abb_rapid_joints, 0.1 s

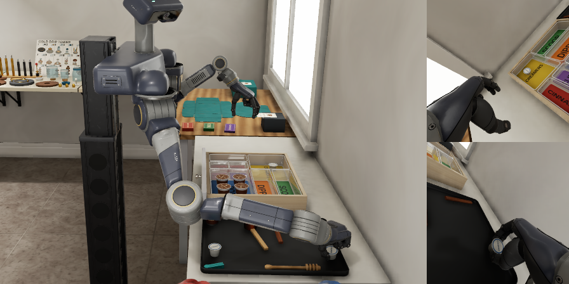R joints 63 56 -69 51 108 -62 -80, 584 -370 809, 24 24 -94, 67 66 34, 22, tips 15 28 124, 23 65 125, 7 65 125, -10 40 61, -21 40 55. L joints 93 62 -58 106 77 -90 -15, 397 420 983, 0 0 -100, -97 26 0, 70, tips 15 -4 124, 24 -89 126, 6 -89 125, -10 -40 66, -21 -39 60. Torso joints 541. Base. Camera 211 -1525 1531, 3 94 -33, 100 -2 2
T_ROB_R: MoveAbsJ [62.8,56.3,-68.8,50.6,107.7,-62.1,-79.7], vmax, fine, tool0;
T_ROB_R: g_MoveTo 22.1;
T_ROB_R: Set_thumb [15.2,27.6,124.0];
T_ROB_R: Set_index [23.3,64.6,125.0];
T_ROB_R: Set_middle [6.6,64.9,125.0];
T_ROB_R: Set_ring [-9.7,39.9,60.7];
T_ROB_R: Set_little [-20.8,40.3,54.7];
T_ROB_L: MoveAbsJ [93.3,61.8,-58.0,105.8,77.3,-89.6,-14.9], vmax, fine, tool0;
T_ROB_L: g_MoveTo 70.5;
T_ROB_L: Set_thumb [15.0,-3.9,124.5];
T_ROB_L: Set_index [24.0,-89.3,125.7];
T_ROB_L: Set_middle [6.3,-89.4,125.3];
T_ROB_L: Set_ring [-9.6,-40.3,66.0];
T_ROB_L: Set_little [-21.4,-39.4,59.5];
Set_torso [540.9];
Set_base [0.0,0.0,0.0];

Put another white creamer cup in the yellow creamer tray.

T_ROB_R: MoveAbsJ [62.9,56.4,-68.8,50.8,107.7,-62.2,-79.6], vmax, fine, tool0;
T_ROB_R: g_MoveTo 7.5;
T_ROB_R: Set_thumb [15.7,37.2,121.2];
T_ROB_R: Set_index [22.7,59.8,123.8];
T_ROB_R: Set_middle [6.4,60.6,123.9];
T_ROB_R: Set_ring [-9.8,39.9,58.6];
T_ROB_R: Set_little [-20.9,40.0,53.5];
T_ROB_L: g_MoveTo 70.6;
T_ROB_L: Set_thumb [15.1,-3.8,124.4];
T_ROB_L: Set_index [24.0,-89.5,125.7];
T_ROB_L: Set_middle [6.2,-89.9,125.2];
T_ROB_L: Set_ring [-9.7,-40.4,66.2];
T_ROB_L: Set_little [-21.2,-39.4,59.5];
Set_base [-0.2,0.1,0.0];
